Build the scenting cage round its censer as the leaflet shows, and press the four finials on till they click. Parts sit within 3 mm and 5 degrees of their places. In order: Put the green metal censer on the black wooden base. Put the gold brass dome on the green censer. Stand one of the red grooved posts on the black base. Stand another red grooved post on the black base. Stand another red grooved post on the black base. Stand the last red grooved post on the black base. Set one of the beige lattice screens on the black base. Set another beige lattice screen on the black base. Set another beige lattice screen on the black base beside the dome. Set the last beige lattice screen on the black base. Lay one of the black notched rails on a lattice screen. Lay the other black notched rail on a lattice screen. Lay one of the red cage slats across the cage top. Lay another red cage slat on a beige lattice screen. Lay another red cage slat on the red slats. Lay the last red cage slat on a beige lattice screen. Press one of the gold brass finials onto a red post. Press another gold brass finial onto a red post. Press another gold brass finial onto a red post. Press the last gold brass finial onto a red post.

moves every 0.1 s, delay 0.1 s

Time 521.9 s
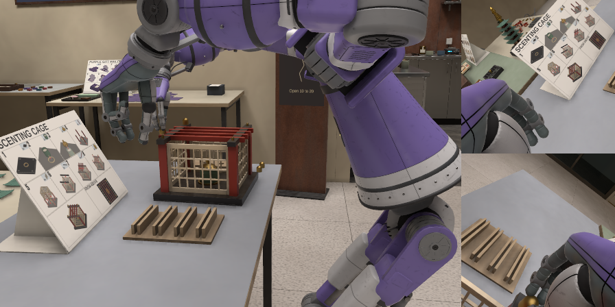C515 R448567580501600498482498402009t516535624i524559625m507559626r490543555e517505624 L457544437500600500582500443024t515473625i524434625m506434625r490460566e544497392

hold
hold
R500501500498500501500
R500501501497500503500
R500502502496500504500
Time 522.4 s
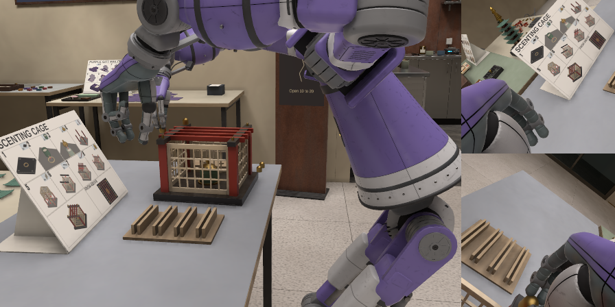C515 R448567580499600496483496402009t516535624i524559625m507559626r490543555e518506625 L457544436500600500582500443024t515473625i524434625m506434625r490460566e544497392

R500502501495500505500
R500503500495500505500
R500502501496500504500e505502504
hold
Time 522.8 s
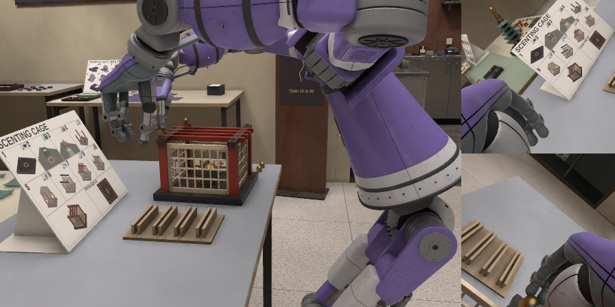C515 R447568581492599490483489402009t516535624i524559625m507559626r490543555e521508628 L457544437500600500582500443024t515473625i524434625m506434625r490460566e544497392

hold
Rt502515495i498492497m499489494
hold
hold
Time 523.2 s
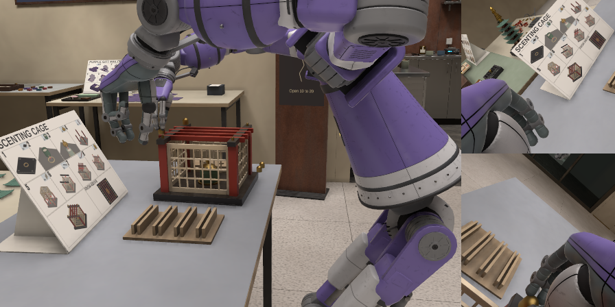C515 R447568581492599490483488402009t516535624i524559625m507558626r490543555e521508628 L457544436500600500582500443024t515473625i524434625m506434625r490460566e544497392

R501501499
R501503499
R501505500
R500505500
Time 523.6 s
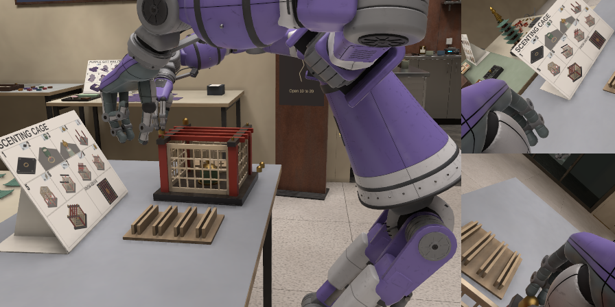C515 R448569580492599490483488402009t516534624i524559625m507558625r490543555e521509628 L457544437500600500582500443024t515473625i524434625m506434625r490460566e544497392

R500505500
R500505500
R500506500
R500505500
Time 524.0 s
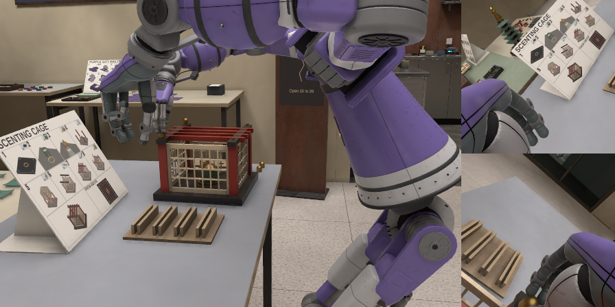C515 R448571580492599490483488402009t516534624i524559625m507558625r490543555e521510628 L457544437500600500582500443024t515473625i524434625m506434625r490460566e544497392

R500504500
Rt502518494i498491497m499489494
Rt502520492i498490496m499488493
Rt502523491i498489496m499487493
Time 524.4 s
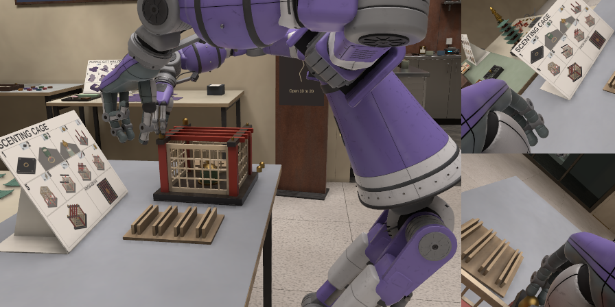C515 R447572580491599489483488402009t516535624i524559625m506558625r490543555e521510628 L457544436500600500582500443024t515473625i524434625m506434625r490460566e544497392

Rm499486493
Rt503523491
R500504500m499486492
R500507500
R500509500
R501512501
R501514501
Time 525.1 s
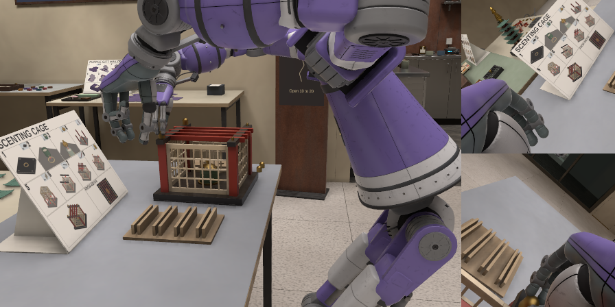C515 R447572580491599489483488402009t516534624i524559625m506558625r490543555e521510628 L457544436500600500582500443024t515473625i524434625m506434625r490460566e544497392

Rt502525490m499488495
hold
R500510501
R500506501
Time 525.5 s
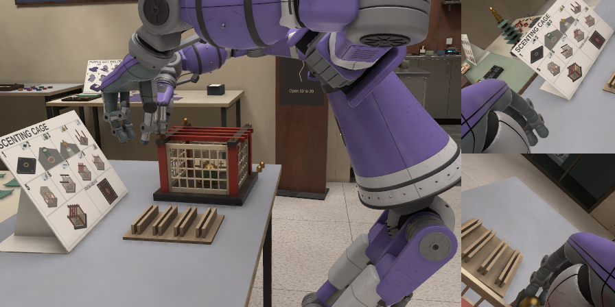C515 R447572580491599489483487402008t515535624i524558625m505558625r490543555e521511628 L458544436500600500582500443024t515473625i524434625m506434625r490460566e544497392

R500503500
R500502500
R500501500
hold
